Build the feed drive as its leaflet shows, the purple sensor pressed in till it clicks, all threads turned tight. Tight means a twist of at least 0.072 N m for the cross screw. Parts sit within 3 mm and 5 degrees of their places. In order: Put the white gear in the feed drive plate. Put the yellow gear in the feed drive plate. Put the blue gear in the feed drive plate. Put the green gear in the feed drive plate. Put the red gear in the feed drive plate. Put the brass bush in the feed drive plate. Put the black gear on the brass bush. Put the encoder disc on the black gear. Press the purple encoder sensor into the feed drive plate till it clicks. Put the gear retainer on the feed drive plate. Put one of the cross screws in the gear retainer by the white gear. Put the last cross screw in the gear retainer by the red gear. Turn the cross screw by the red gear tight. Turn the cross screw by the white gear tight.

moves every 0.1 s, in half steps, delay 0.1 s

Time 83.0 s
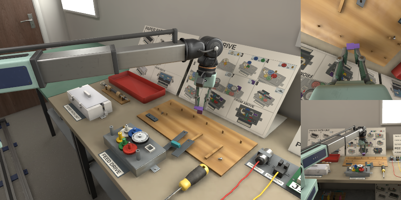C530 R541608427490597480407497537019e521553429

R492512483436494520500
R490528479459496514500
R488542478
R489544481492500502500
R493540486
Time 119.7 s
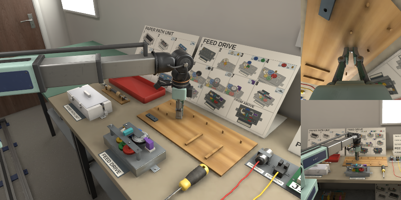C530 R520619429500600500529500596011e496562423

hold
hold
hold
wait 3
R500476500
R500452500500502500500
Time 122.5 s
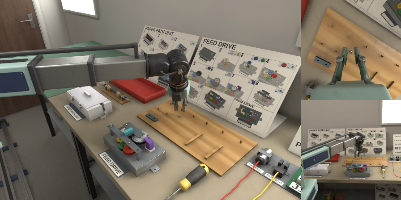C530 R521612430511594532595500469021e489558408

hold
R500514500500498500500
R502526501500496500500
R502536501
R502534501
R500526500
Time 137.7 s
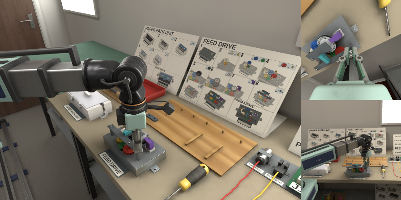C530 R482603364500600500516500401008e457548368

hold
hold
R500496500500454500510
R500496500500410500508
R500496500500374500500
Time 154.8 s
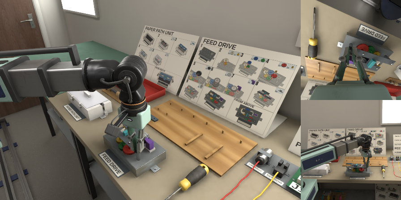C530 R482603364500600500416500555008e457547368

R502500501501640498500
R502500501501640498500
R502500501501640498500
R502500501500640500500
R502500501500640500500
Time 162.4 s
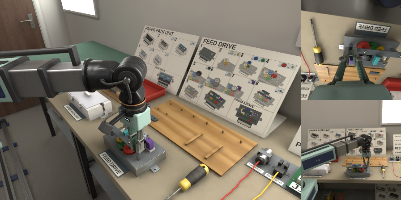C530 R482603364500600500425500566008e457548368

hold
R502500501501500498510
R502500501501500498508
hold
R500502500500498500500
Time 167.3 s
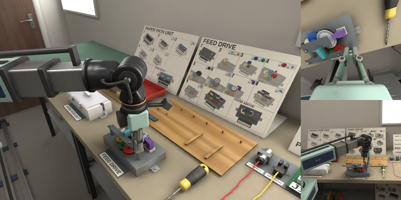C530 R482603364500600500536500407008e457548368

hold
hold
hold
R500502500500500500510
hold
hold
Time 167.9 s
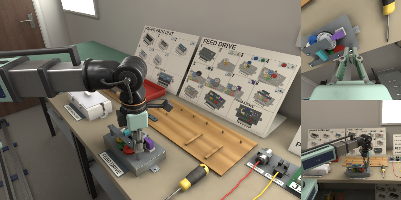C530 R482603364500600500531500405008e457548368

hold
hold
hold
R500502500500452500497
R500502500500406500500
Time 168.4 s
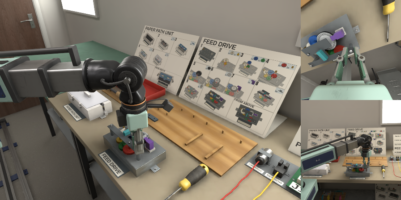C530 R482603364500600500531500405018e457548368

R500502500500370500500
R498502499500360500500
R498502499500358500500
R500502500500366500500
R500502500500404500500
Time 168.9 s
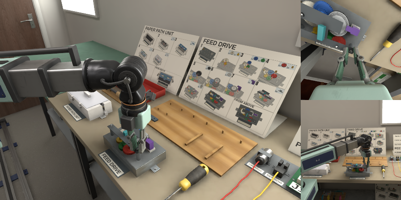C530 R482603364500600500594500467015e457548368

R501502498500448500500
hold
R501502498500496500485
hold
hold
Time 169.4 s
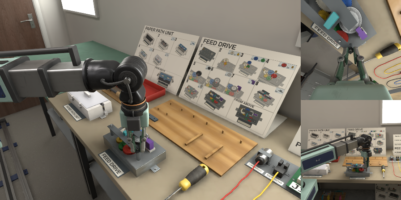C530 R482603364500600500600500499009e457548368

hold
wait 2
R503502499498512499500
R503502499498524499500
R503500499499534497500
R503500499501536498500
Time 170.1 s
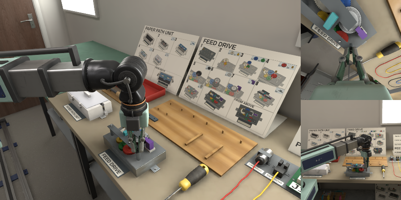C530 R482603364500600500600500494008e457548368

R502500501501538498500
R502502501500536500500
R502502501500530500500
R502500501500522500500
R503500499500516500500
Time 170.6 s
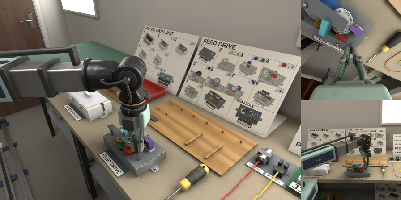C530 R482603364500600500595500470008e457548368

R503500499500514500500
R503500499500514500500
R503500499501514498500
R502500501501520498500
R502500501501528498500
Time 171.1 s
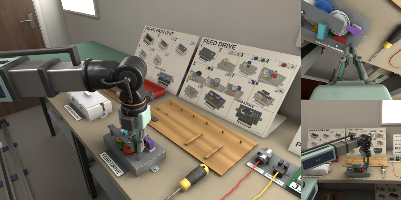C530 R482603364500600500592500460008e457548368

R502500501500534500500
R501500498500534500500
R501502498500528500500
R501502498500520500500
R500502500498514499500
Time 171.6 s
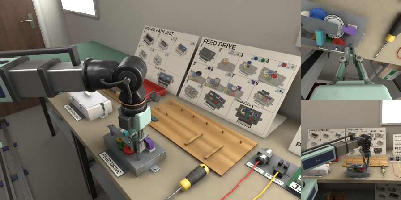C530 R482603364500600500581500441008e457548368

R500502500498512499500
R500502500500512500500
R500502500500514500500
R500502500500520500500
R500502500500526500500
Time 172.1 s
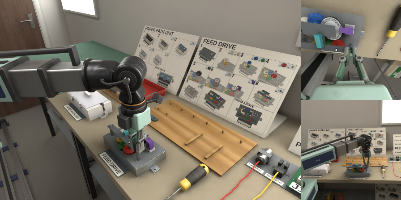C530 R482603364500600500575500434008e457548368

R500502500500526500500
R500500500500520500500
R500500500500496500500
hold
hold
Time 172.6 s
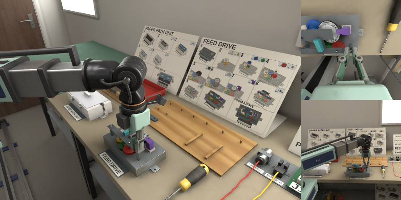C530 R482603364500600500565500424008e457548368

hold
hold
R500504500
R500506500500506500500
R500506500500534500500
R500508500500566500500
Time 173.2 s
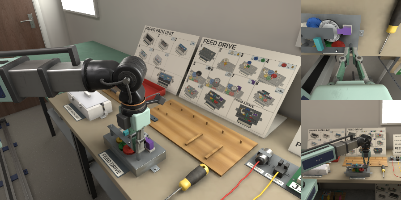C530 R482603364500600500567500426008e457548368

R500508500500592500500
R500506500500596500500
R502506501500572500500
hold
hold
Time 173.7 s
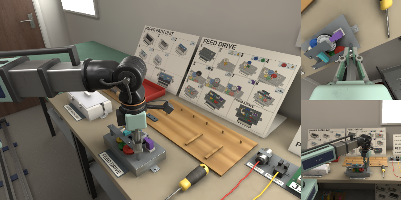C530 R482603364500600500518500402008e457548368

hold
hold
R502504501500502500510
R502500501500494500508
R502500501500454500500
R502498501500410500500
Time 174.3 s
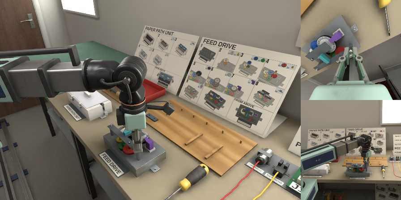C530 R482603364500600500517500401011e457548368

R500500500500376500500
R498500499500362500500
R500500500500358500500
R500500500500358500500
R500500500500358500500
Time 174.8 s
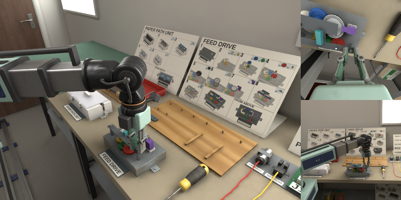C530 R482603364500600500588500452016e457548368

R500500500500356500500
R500500500500356500500
R500500500500356500500
R500500500500358500500
R500500500500358500500
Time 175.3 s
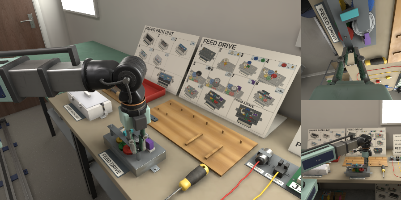C530 R482603364500600500586500552016e457548368

R500500500500358500500
R500500500500364500500
R500504500500404500500
R500508500500448500500
hold
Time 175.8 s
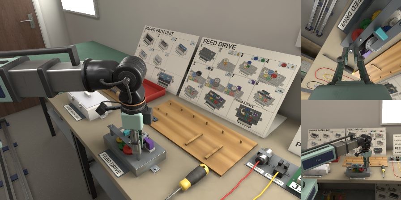C530 R482603364500600500512500599016e457548368

hold
R500508500500500500492
R500508500500500500492
R500508500500500500492
R502508501500500500491
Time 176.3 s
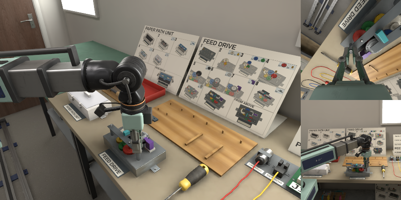C530 R482603364500600500508500600008e457548368

hold
hold
R502506501500510500500
R502506501500548500500
R502506501500592500500
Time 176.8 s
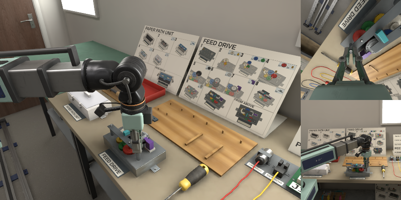C530 R482603364500600500510500599008e457548368

R502506501500626500500
R502508501500640500500
R502508501500644500500
R502508501500646500500
R502508501500646500500
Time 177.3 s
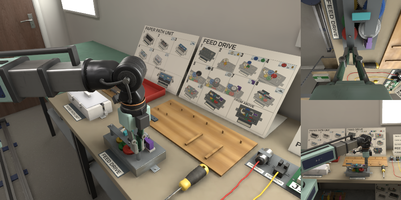C530 R482603364500600500584500555008e457548368

R502508501500646500500
R502508501501646498500
R502508501501646498500
R500506500500646500500
R500508500500648500500
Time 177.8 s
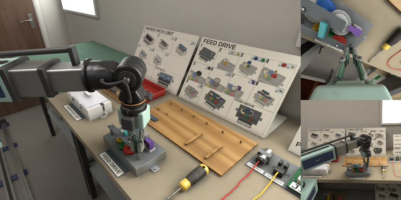C530 R482603364500600500590500456008e457548368

R500508500500648500500
R500508500500640500500
R500508500500600500500
hold
hold
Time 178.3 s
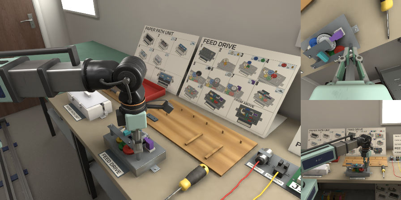C530 R482603364500600500520500402008e457548368

R502506501500508500500
hold
hold
hold
R500500500500500500500
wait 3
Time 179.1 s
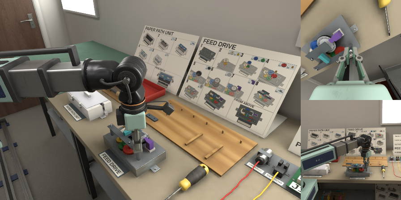C530 R482603364500600500515500401008e457548368

R500500500500500500510
hold
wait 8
R502504501500502500500
hold
hold
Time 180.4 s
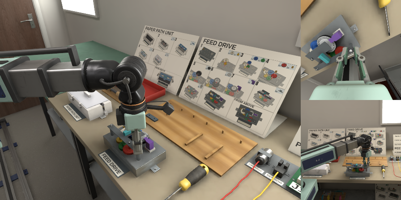C530 R482603364500600500515500401018e457548368

hold
R498486503500494500500
R496468507500484500500
R492464512500450500500
R488474514500412500500
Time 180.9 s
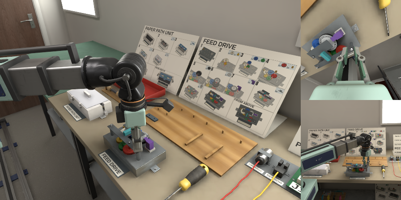C530 R481600365500600500520500402018e457546368

R485490519500386500500
R484496520500374500500
R483498522500372500500
R483498522500370500500
R482500524500370500500
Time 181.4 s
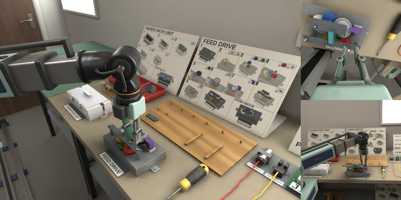C530 R478598369500600500586500449018e454543371

R480500523500370500500
R482500524500370500500
R482500524500370500500
R482500524500370500500
R481500521500372500500
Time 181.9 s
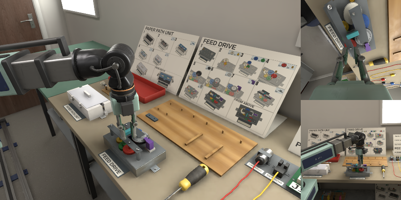C530 R474598374501600500592499540018e449543375

R481500521499372502500
R482500524499370502500
R482500524499370502500
R482500524500370500500
R481500521502370501500
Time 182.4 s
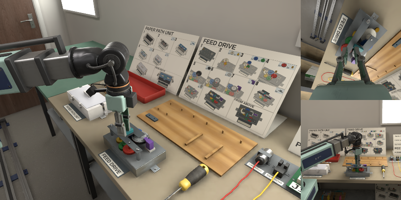C530 R470598379500600500522500598018e446544380

R480500523502370501500
R482500524500370500500
R482500524500370500500
R482500524500372500500
R481500521500372500500
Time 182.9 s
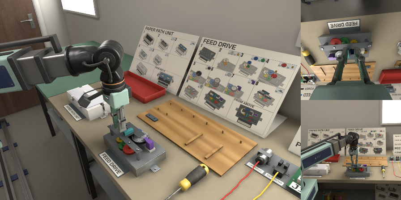C530 R466597384500600500433500574018e442544383

R480500523500370500500
R482500524500370500500
R482500524500370500500
R483500522500370500500
R481500521500370500500
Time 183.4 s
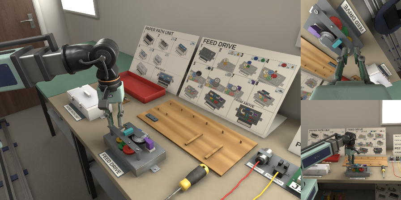C530 R462597388500600500401500490018e438544387

R482500524500370500500
R482500524500372500500
R483500522500376500500
R485500519500396500500
R488502514500420500500
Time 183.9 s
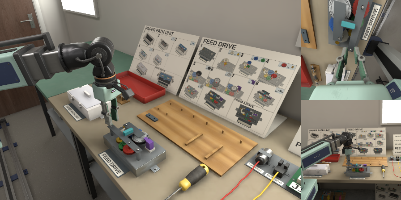C530 R458597393500600500449500414018e434544391

R493502507500452500500
R496502502502476501500
hold
hold
hold
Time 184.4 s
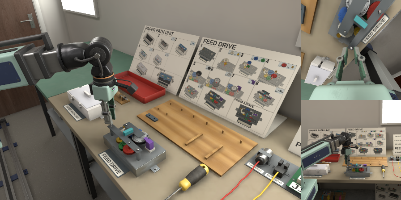C530 R457598395500600500475500403018e433544393

R500512500
R500522500
R500528500
R498526499498502499500
R498518499
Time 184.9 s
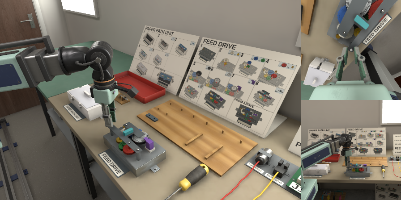C530 R457601395500600500475500403018e433546392

hold
R500504500
R500500500500500500482
hold
hold
hold
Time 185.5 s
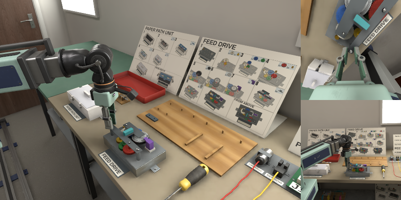C530 R457603394500600500475500403017e432548393

hold
hold
R500500500500508500500
R500500500500544500500
R500500500500588500500
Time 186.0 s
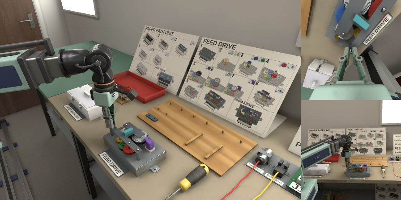C530 R457603394500600500472500404008e432548393

R502500501501620498500
R502500501501634498500
R502500501501638498500
R502500501500638500500
R502500501502638501500
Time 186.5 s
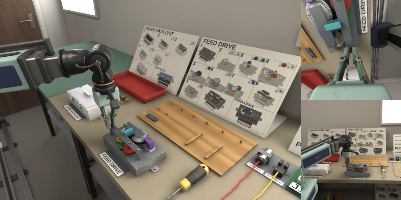C530 R457603394500600500408500460008e432548393

R502500501502638501500
R502500501500640500500
R502500501500640500500
R502500501500638500500
R502500501500638500500
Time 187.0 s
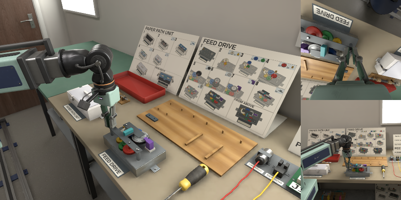C530 R457603394500600500417500556008e432548393

R502500501500638500500
R502500501500640500500
R502500501500640500500
R503500499500640500500
R503500499500638500500
